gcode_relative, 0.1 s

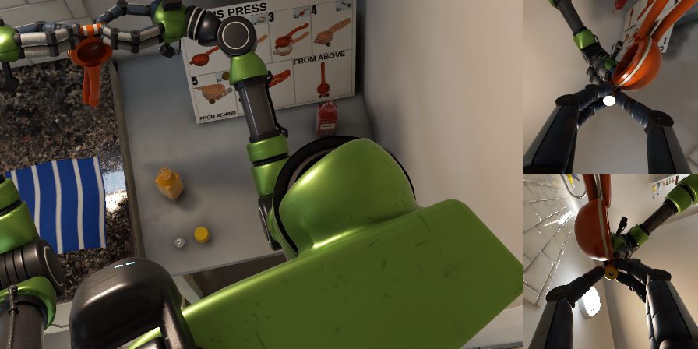R 632 -196 483, 29 92 27, -95 26 16, 13, tips 0 -17 146, 12 12 146, -12 14 146. L 649 -138 501, -25 -92 -29, 85 -6 -53, 5, tips 0 13 144, 12 -6 146, -12 -11 146. Base. Camera 8 -57 1347, 26 -20 -94, -61 -79 0

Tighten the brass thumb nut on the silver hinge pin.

T1 G91 G1 X-0.4 Y0.9 Z-0.5 A4.2 B11.2 C3.6 S7.6
T1 M100 (thumb) 0.0 7.3 -1.7
T1 M100 (index) 0.0 2.8 -1.0
T1 M100 (middle) 0.0 -3.5 -0.7
T2 G91 G1 X0.5 Y0.4 Z0.7 A-3.4 B-10.3 C-2.8 S0.0
T2 M100 (thumb) 0.0 5.0 3.0
T2 M100 (index) 0.0 -4.8 2.7
T2 M100 (middle) 0.0 -4.0 2.0
